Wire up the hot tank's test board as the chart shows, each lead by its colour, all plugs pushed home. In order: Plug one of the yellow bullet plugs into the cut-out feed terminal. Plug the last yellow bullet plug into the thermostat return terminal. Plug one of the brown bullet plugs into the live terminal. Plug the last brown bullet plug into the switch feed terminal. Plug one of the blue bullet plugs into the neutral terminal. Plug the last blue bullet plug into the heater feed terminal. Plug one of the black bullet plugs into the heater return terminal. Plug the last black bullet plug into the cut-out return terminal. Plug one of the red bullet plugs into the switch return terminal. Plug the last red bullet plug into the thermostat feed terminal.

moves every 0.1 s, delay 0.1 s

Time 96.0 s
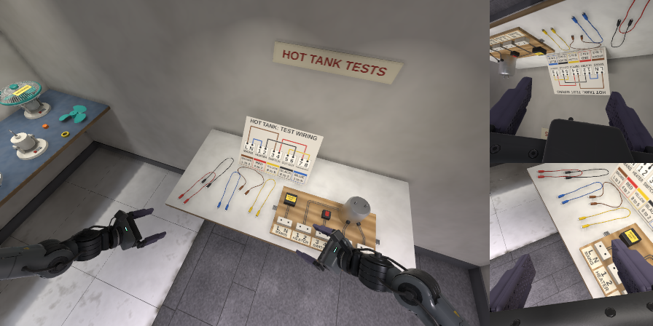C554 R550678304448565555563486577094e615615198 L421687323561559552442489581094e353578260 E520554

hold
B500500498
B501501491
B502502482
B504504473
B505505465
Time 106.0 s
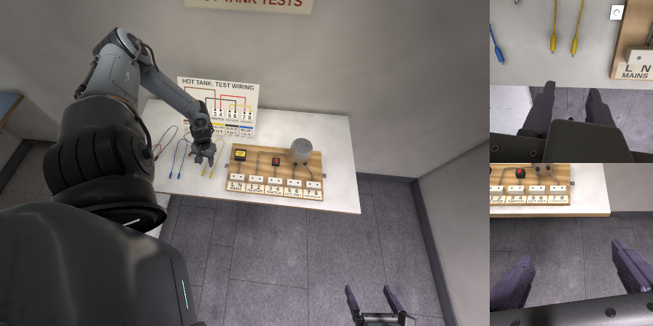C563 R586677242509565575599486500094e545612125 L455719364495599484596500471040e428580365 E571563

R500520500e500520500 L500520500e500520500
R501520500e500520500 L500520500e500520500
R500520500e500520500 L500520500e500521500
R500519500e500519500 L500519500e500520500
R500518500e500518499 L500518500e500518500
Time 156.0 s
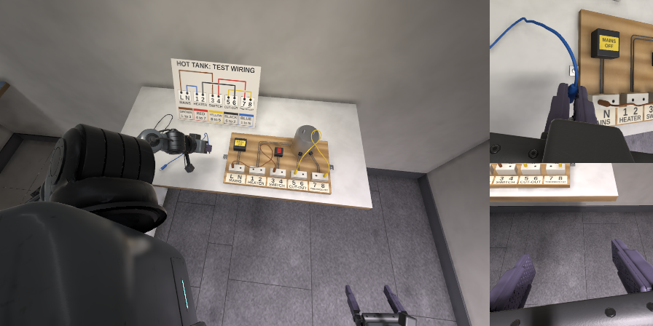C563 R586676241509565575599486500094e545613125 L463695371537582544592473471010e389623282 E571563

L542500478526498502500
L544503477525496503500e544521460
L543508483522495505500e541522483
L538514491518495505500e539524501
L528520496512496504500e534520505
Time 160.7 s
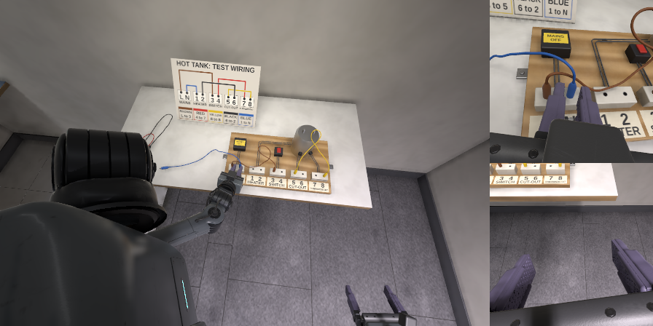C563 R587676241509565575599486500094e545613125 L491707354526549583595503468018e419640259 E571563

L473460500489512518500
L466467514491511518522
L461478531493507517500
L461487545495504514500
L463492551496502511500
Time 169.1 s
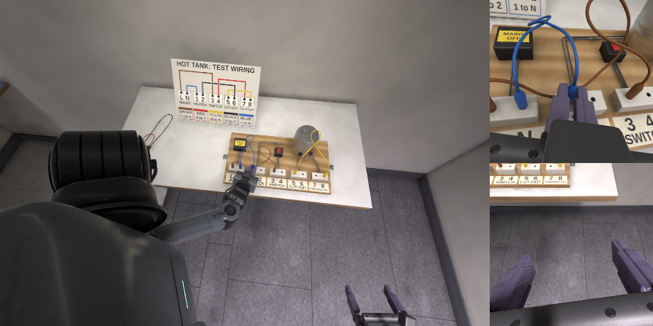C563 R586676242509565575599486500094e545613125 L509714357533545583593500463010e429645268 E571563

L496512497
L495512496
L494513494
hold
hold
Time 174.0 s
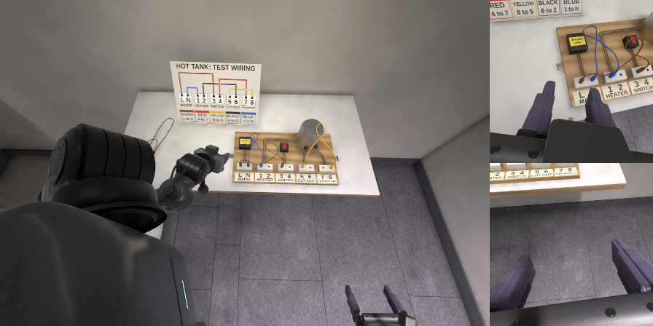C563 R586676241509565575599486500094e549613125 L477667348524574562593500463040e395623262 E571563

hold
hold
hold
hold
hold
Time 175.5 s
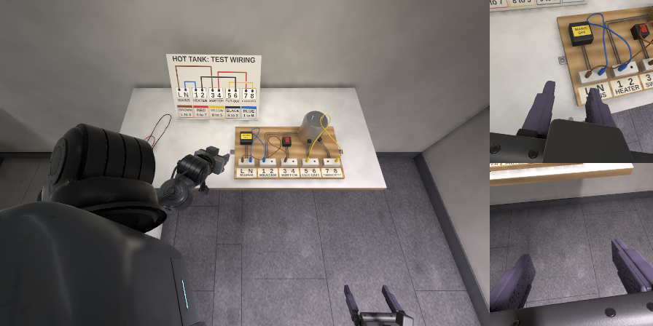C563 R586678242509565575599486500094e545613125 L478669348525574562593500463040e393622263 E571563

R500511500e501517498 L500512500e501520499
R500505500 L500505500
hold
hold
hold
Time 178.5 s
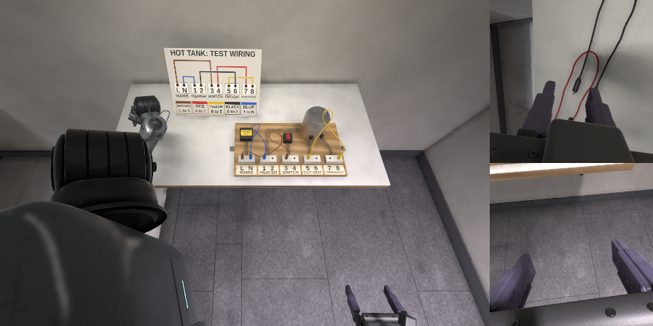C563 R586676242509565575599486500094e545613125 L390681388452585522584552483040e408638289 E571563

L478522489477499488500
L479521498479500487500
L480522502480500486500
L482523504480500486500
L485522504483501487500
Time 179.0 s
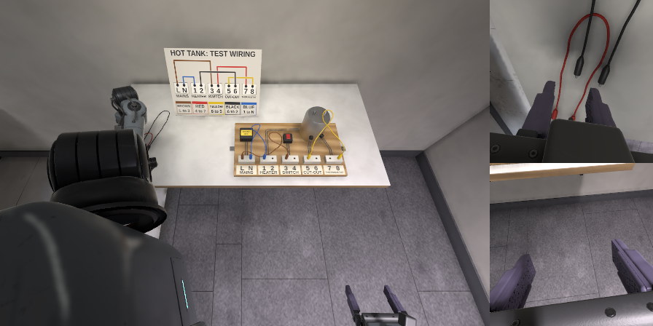C563 R586676241509565575599486500094e545613125 L378694384476596483593518468040e418640306 E571563

L488519503487501490500
L494512500492501494500
hold
L500501499
hold
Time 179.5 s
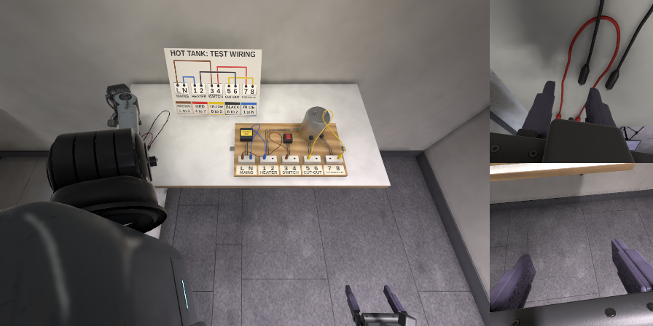C563 R586676242509565575599486500094e545613125 L374701385489594467594499465040e418633324 E571563

hold
L502501499498500501478
L505504498496499502500
L506505498496499502500
L505506498496499502500
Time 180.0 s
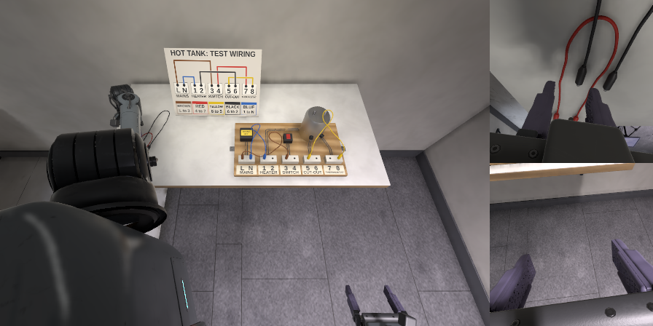C563 R586676242509565575599486500094e545613125 L375702385487592463594500466035e418632324 E571563

L505508498495499501500
L505509499496499501500
L504508500498499501500
L501508499
L500508499
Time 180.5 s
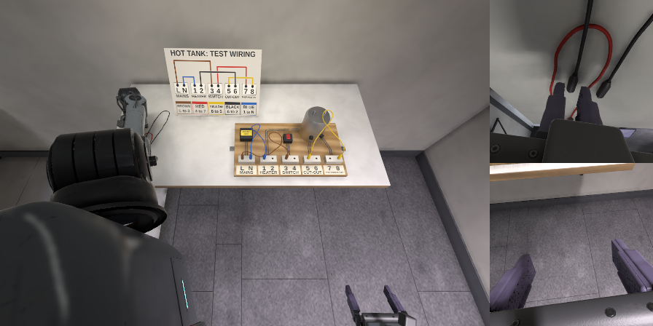C563 R586676242509565575599486500094e545613125 L377706384485589457595500468018e419630328 E571563

L500508500
L500508501
L500507500
hold
hold
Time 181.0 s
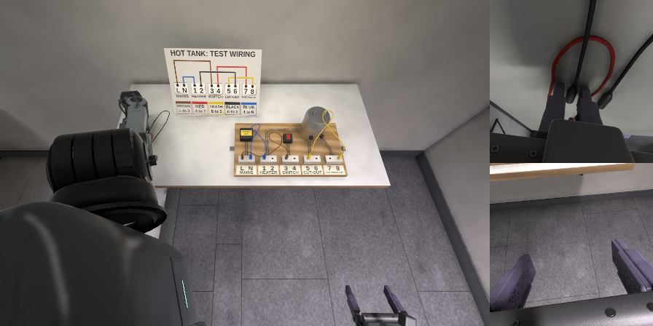C563 R586676242509565575599486500094e545613125 L377710384486589457595500468018e420629331 E571563

hold
L500501500500501500482
hold
L500501500500500500500
hold
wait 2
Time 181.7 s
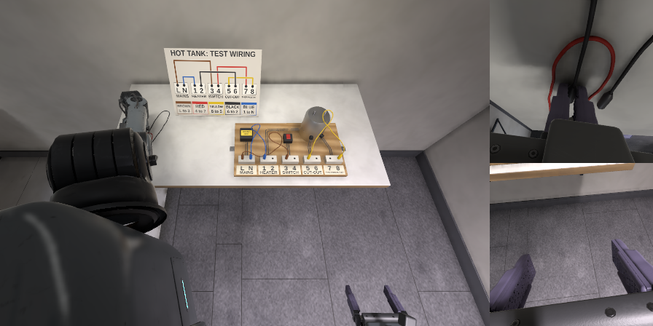C563 R586676242509565575599486500094e545613125 L377710384485589457595500468010e420629331 E571563

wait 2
L501488499501502501500
L503474498502505502500
L508469494504510503500
L513468491506514504500
L520469488507516505500
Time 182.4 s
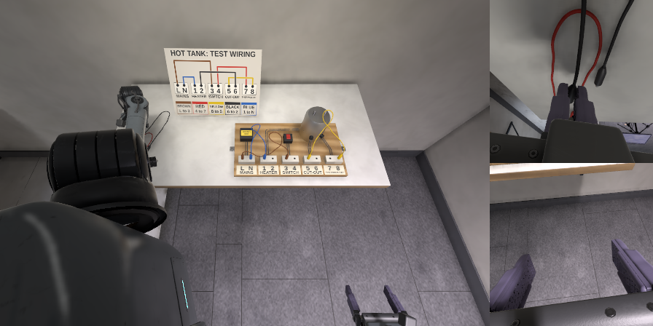C563 R586676242509565575599486500094e545613125 L380699383477591464590506457010e418635320 E571563

L529470485509518505500e487510449
L538472484511517504500e488506449
L549476490514512502500e494504458
L558481499516507499500e499502472
L562486510518501496500
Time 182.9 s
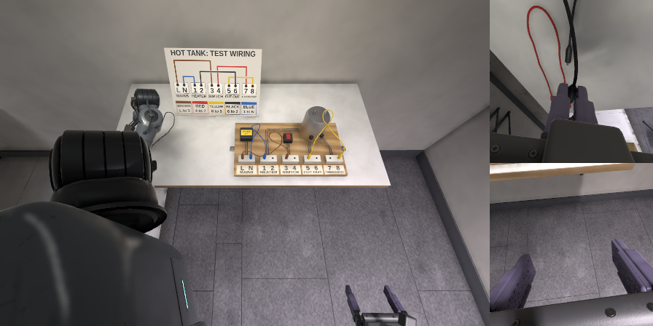C563 R586676241509565575599486500094e545613125 L400684377464593494574525438010e412640293 E571563

L563490517519496494500
L564493520520493491500
L564494520521492489500
L564496515522492488500
L563497509522493487500
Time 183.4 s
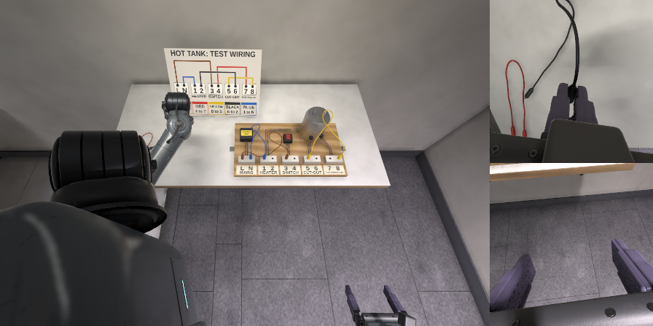C563 R586676242509565575599486500094e545613125 L432680385475594523583533455010e417643290 E571563

L563497500522495486500
L564497492521496486500
L562498484520498486500e500500484
L559498478519500487500e509503478
L559498472518501488500
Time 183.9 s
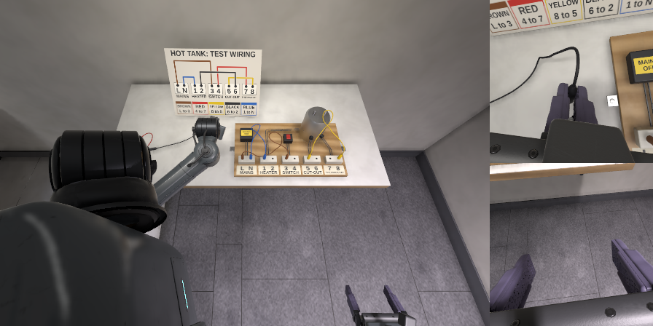C563 R586676242509565575599486500094e545613125 L471678382496579561595522477010e420644284 E571563

L558498470516501488500
L556499471515501489500
L556500472513500490500
L558502475512500491500
L558504481511500492500
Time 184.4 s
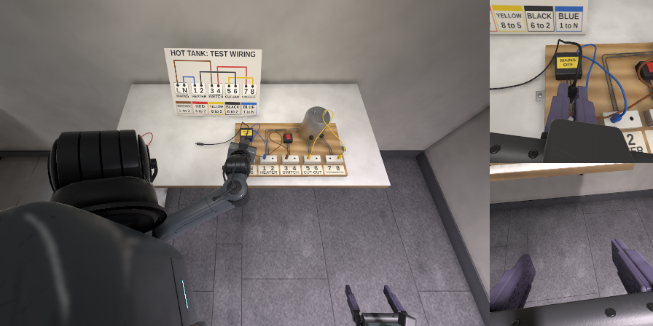C563 R586676242509565575599486500094e545613125 L503677366511558581598508481010e431646270 E571563

L552509490508500493500
L544514497506500495500
L532518500504499497500
L521521500
L511522500500500499500
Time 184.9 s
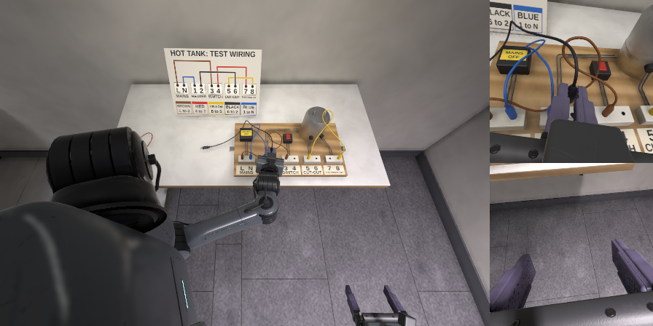C563 R586676242509565575599486500094e545613125 L527685362515545588598501483010e449648269 E571563

L505518501
L501510501
hold
hold
hold
hold
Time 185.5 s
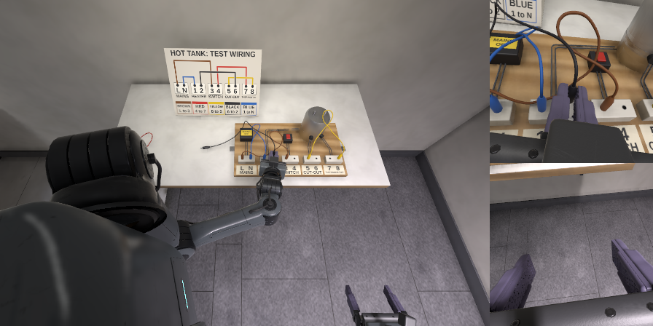C563 R586676242509565575599486500094e545613125 L529691362516545588598500482010e452648270 E571563

L500505500
L500510500
L500510500
L500507500
L500505500e498501504
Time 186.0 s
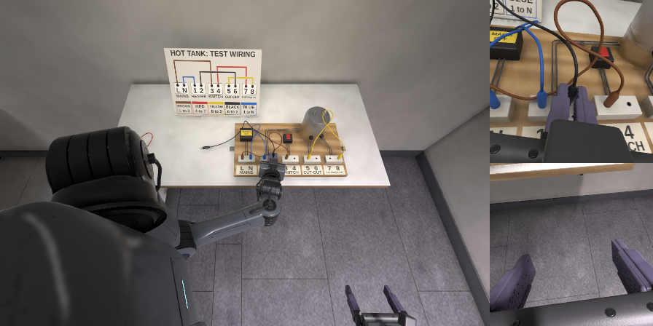C563 R586676242509565575599486500094e545613125 L529695362515545588598500483010e453648270 E571563

L500506500
L499507499
L498509499
L497512498
L496514497
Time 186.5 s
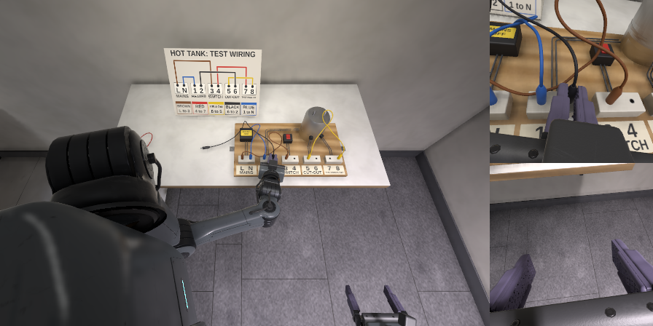C563 R587676242509565575599486500094e545613125 L529697362516544588598500482010e452649271 E571563

L494514495
L493516494
hold
hold
L495512496
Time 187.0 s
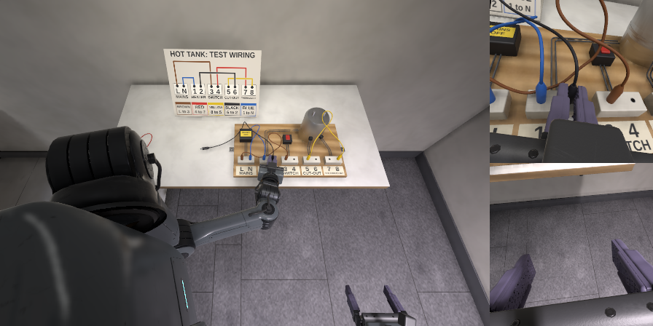C563 R587676242509565575599486500094e545613125 L529698362517541590598499482010e452649271 E571563

L496508497
L498504499
L499501500
L499500500
hold
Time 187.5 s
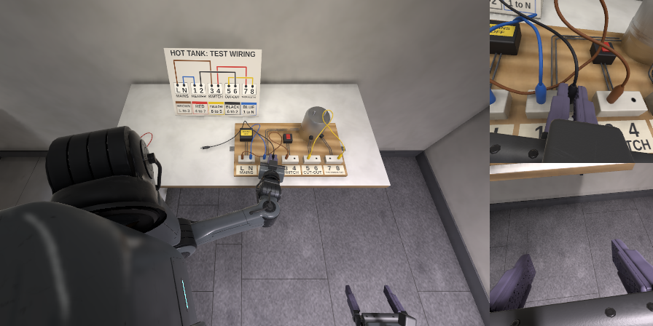C563 R586676242509565575599486500094e545613125 L529698362516545588598500482010e453649272 E571563

hold
L499500499500500500510
L499500499500500500508
hold
hold
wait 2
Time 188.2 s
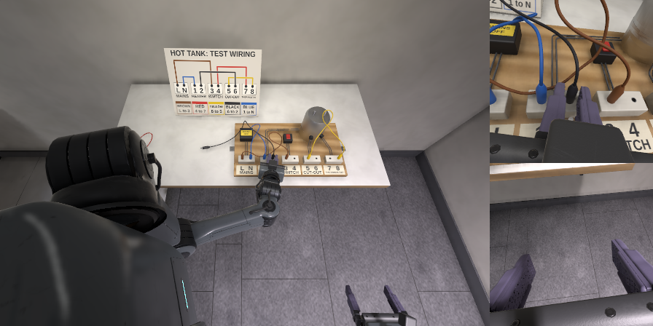C563 R586676242509565575599486500094e545613125 L529698362516545588598500482018e452649272 E571563

L500498499
L498490492
L495480485500500501500
L491466484500499505500e493499494
L486455489499497510500e497500499
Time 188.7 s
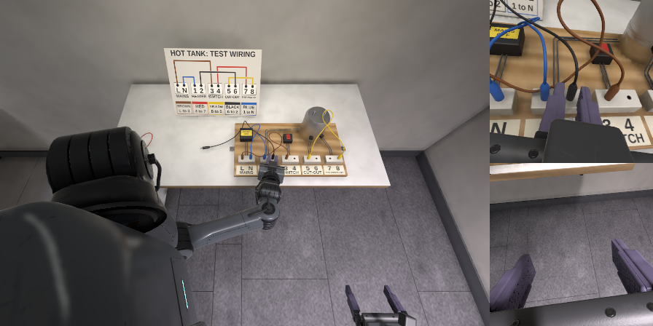C563 R586676242509565575599486500094e545613125 L528693358516545588598500482018e450648268 E571563

L478454504497499513500e499499498
L469459519494502515522
L465473535493505514500
L467485547492508512500
L469492553491509511500
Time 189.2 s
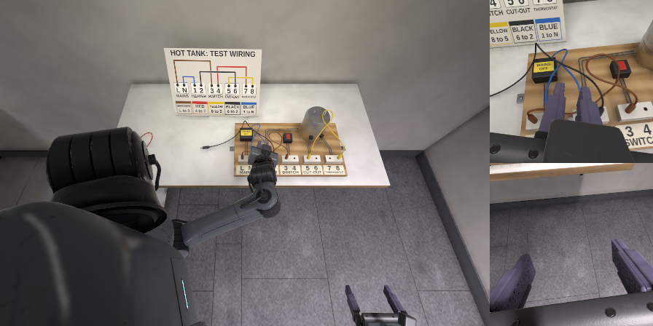C563 R586676241509565575599486500094e545613125 L514672364506555583595522479021e447649271 E571563

L471496554490511511500
L470499551489513512500
L468500547487515513500
L467502535485516514500
L467504521485516514500
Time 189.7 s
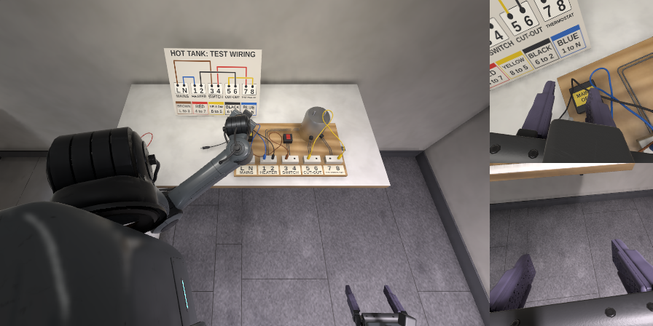C563 R586676242509565575599486500094e545613125 L499670390509570571582535455040e439649292 E571563

L468506505485516514500
L469508492485516514500
L468510482485515515500
L468513474484514516500
L467516469484513516500
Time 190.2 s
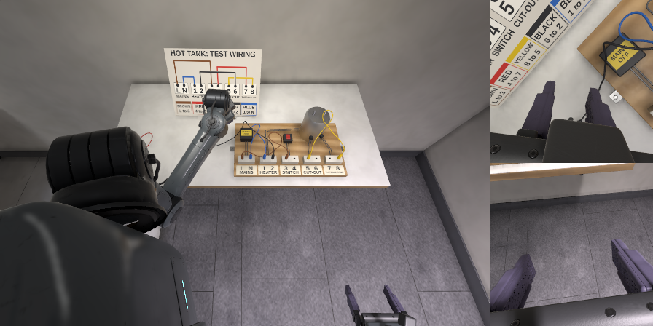C563 R586676242509565575599486500094e545613125 L481673396504589545553536423040e439648295 E571563

L467520467483512516500
L467527473482510516500
L469532483482509516500
L474534494483506514500
L478534502485503511500
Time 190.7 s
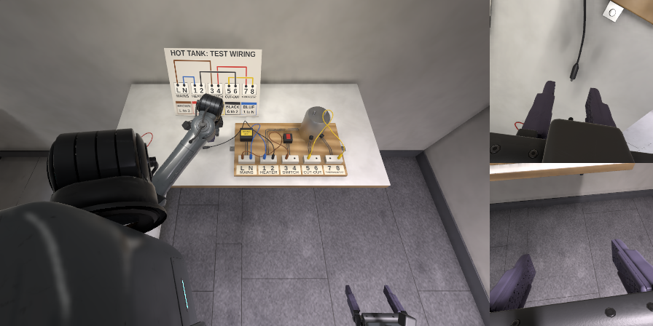C563 R586676241509565575599486500094e545613125 L460686379479597512522516404040e427646296 E571563

L484530504489502508500
L489524503492501505500
L495514501496500503500
hold
L500500500500500500500
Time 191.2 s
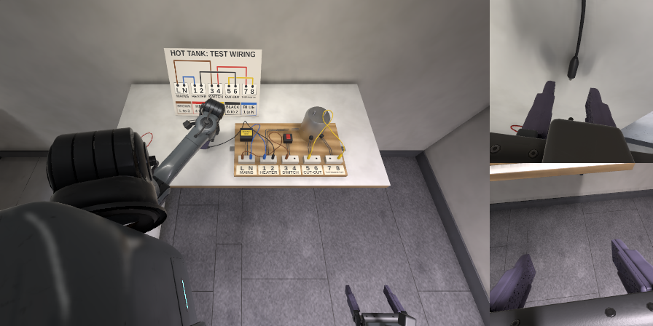C563 R586676242509565575599486500094e545613125 L452701380465594494517500401040e430645304 E571563

hold
hold
L505510502499500506483
L508520503498500511500
L505519503499500508500
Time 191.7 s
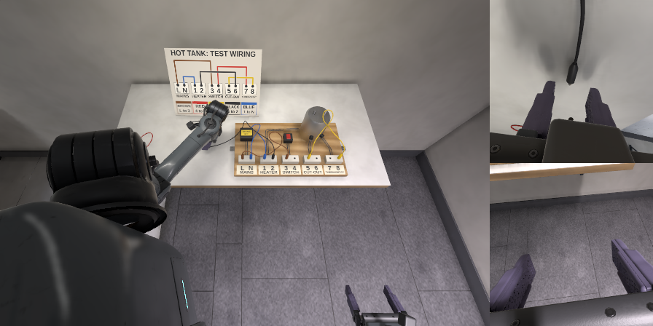C563 R586676241509565575599486500094e545613125 L454704381459591493517500401040e430644306 E571563

L501514500
L499510498
L500507499
L501504501
hold
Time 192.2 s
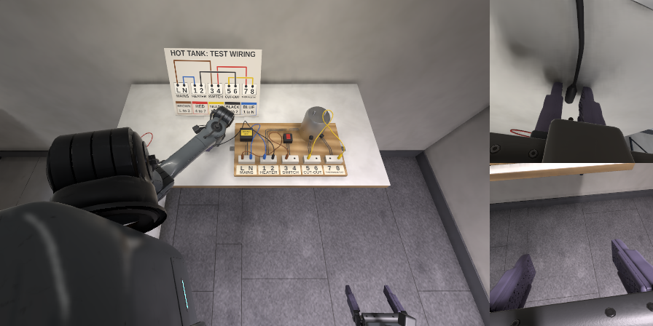C563 R586676242509565575599486500094e545613125 L454710381455589492517500401023e432644310 E571563

L500501501500500500477
hold
hold
hold
L501501499
hold
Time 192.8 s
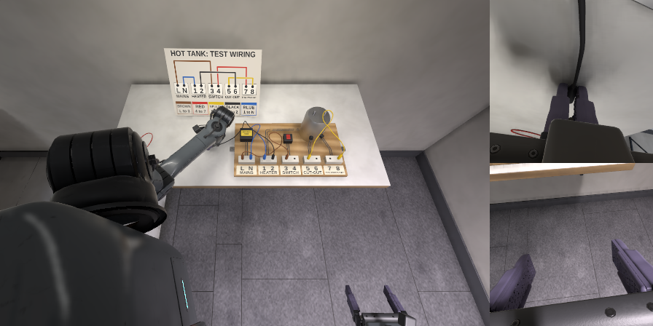C563 R586676242509565575599486500094e545613125 L454710381455589492517500401011e432644311 E571563

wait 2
L504488499501500498500
L510474500503499496500
L519465502508498490500
L528461503512496484500
L535463502514495481500
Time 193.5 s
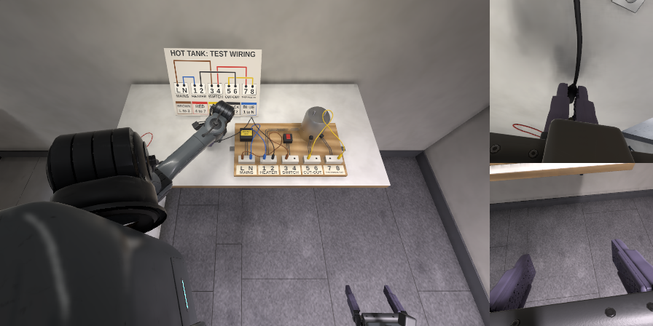C563 R586676242509565575599486500094e545613125 L459700382463593498519505402011e431644307 E571563

L541467503516494480500
L545472503516493480500
L548477503515492480500
L552481501515491480500
L555484499515490480500
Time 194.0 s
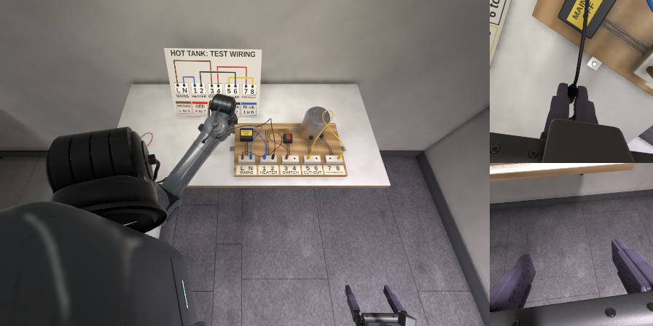C563 R586676242509565575599486500094e545613125 L482683383498597523536522409011e439648294 E571563

L557487497515488480500
L559489496514487481500e514502488
L561491494513486482500e512501497
L564493492512484482500
L563495490512484483500
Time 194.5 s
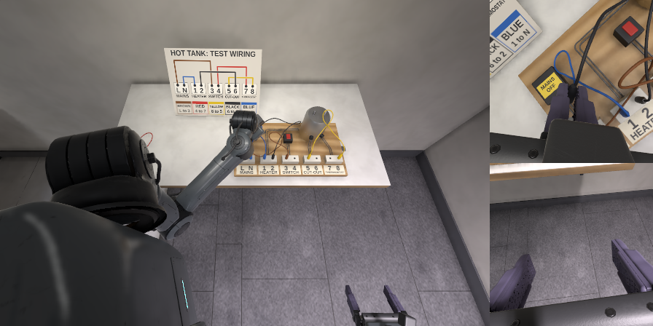C563 R586676242509565575599486500094e545613125 L515676381523583551565526429011e448650287 E571563

L562496487511484484500
L561498484510483485500
L560501483510483486500
L559505481510484487500
L556509480510485488500
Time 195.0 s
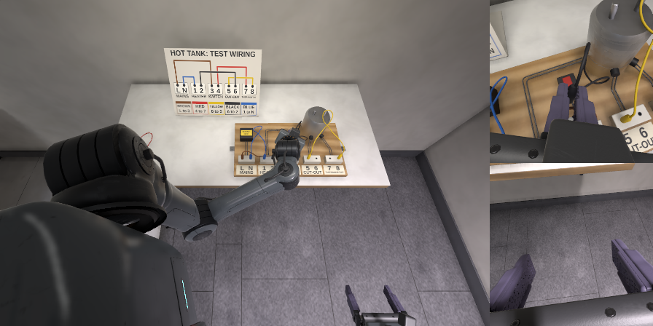C563 R586676242509565575599486500094e545613125 L546674375525564573588515456011e469648284 E571563

L548514480508488490500
L539519481506491492500e539483502
L527523486504494494500e531485507
L517523491503496497500e525486504
L510523494
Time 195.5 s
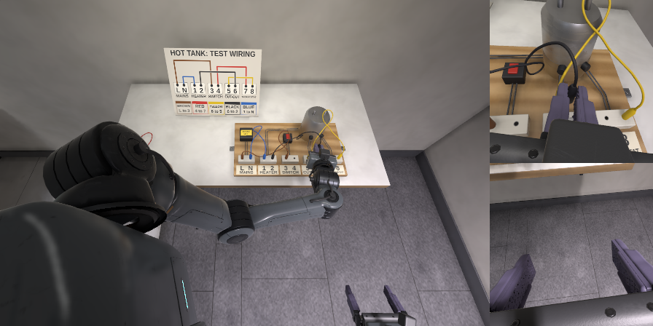C563 R586676242509565575599486500094e545613125 L574683364516546587598501481011e493638282 E571563

L505520497
L501512499499500500500
hold
L500501500
hold
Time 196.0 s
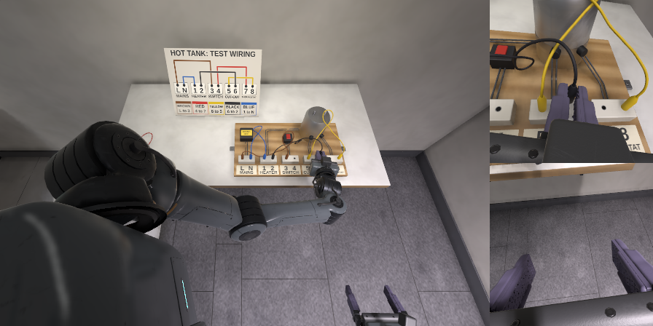C563 R586676242509565575599486500094e545613125 L577691362515545588598500482011e499635283 E571563

hold
hold
L500506500
L500511500
L500509500
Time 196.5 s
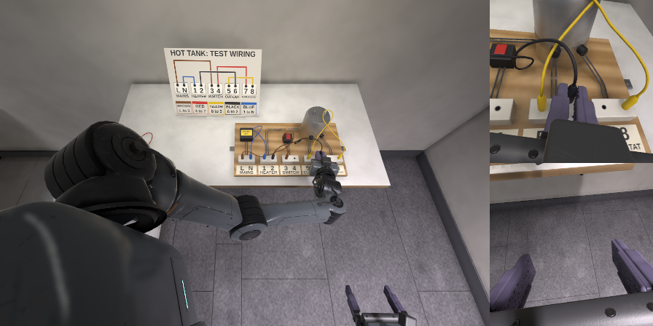C563 R586676242509565575599486500094e545613125 L577691362516546588598500482011e500634283 E571563

L500506500
L500506500
L500506500
L499507500
L497510499
